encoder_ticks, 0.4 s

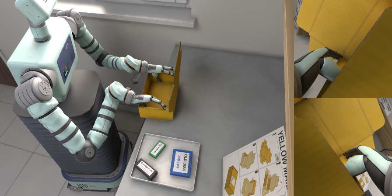R joints 32 27 -52 121 2 -113 98, 475 -114 55, 55 -25 -80, 82 -6 58, 81, tips 17 -6 103, 18 89 104, 3 90 104. L joints 21 12 -30 115 -9 -72 54, 523 98 52, 59 10 -80, -80 14 -58, 81, tips 15 3 103, 18 -89 104, 1 -95 104. Torso joints 239. Base. Camera 568 -804 952, -12 64 -76, 99 7 -9
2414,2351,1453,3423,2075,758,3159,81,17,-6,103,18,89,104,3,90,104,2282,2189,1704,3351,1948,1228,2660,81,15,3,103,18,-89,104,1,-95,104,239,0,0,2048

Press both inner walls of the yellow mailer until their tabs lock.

2415,2353,1470,3406,2120,772,3143,68,10,-6,102,18,89,104,6,60,106,2295,2191,1711,3333,1985,1215,2643,68,6,5,102,18,-89,104,7,-66,106,238,0,0,2048
